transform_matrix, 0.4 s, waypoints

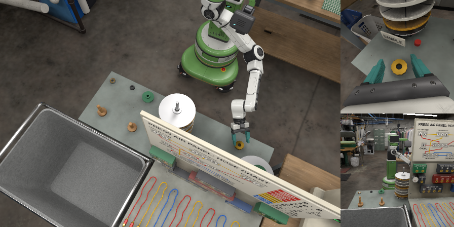R 842 450 70, 63 47 -62, 59 -81 0, 71. Base. Camera 1382 263 1548, -33 -17 -93, -44 90 -1
matrix: 0.499 0.590 0.634 0.842 0.363 -0.807 0.465 0.450 0.787 -0.002 -0.618 0.070; gripper: 0.071
base: 0.000 0.000 0.000

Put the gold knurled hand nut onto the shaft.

matrix: 0.500 0.591 0.634 0.847 0.364 -0.807 0.465 0.454 0.786 -0.002 -0.618 0.035
